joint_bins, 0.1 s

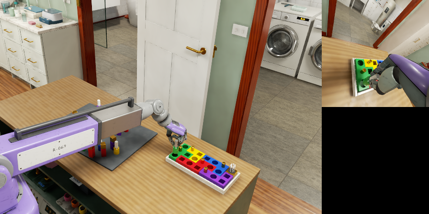R joints -6 84 174 -26 -56 45, 799 28 110, -1 -2 -100, 87 -50 0, 8, tips 15 36 122, 23 57 122, 6 60 123, -8 29 64, -17 31 56. Torso joints 702. Base. Camera 9 -794 982, 55 66 -52, 78 -62 5

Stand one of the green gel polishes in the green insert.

128 126 129 127 130 129 0 128 128 128 128 128 128 128 128 128 128 128 128 128 128 128 128 128 128 128
